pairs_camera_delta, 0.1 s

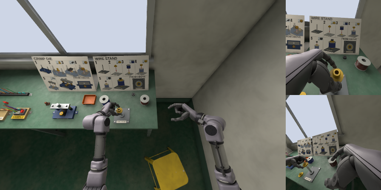R 172 110 667, -82 33 47, -9 -88 47, 36, tips 15 11 124, 24 82 126, 5 44 74, -11 40 66, -27 38 59. L -173 105 788, 58 27 77, 30 80 -51, 26, tips 15 -16 125, 22 -69 126, 5 -44 67, -12 -41 60, -27 -39 54. Base. Head 0 62. Camera 872, 0 -47 -88

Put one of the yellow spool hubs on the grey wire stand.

R: position x=+0 y=+0 z=+0 grip=+1 thumb thumb_x=+0 thumb_y=+0 thumb_z=+0 index index_x=+0 index_y=+0 index_z=+0 middle middle_x=+0 middle_y=+0 middle_z=+1 ring ring_x=+0 ring_y=+0 ring_z=+0 little little_x=+0 little_y=+0 little_z=-1 | L: position x=+0 y=+9 z=+16 rotation rx=-0.4 ry=-0.1 rz=+0.0 grip=-15 thumb thumb_x=+1 thumb_y=-5 thumb_z=+0 index index_x=+0 index_y=+5 index_z=-1 middle middle_x=+0 middle_y=+0 middle_z=+0 ring ring_x=+0 ring_y=+0 ring_z=+0 little little_x=+0 little_y=+0 little_z=+0
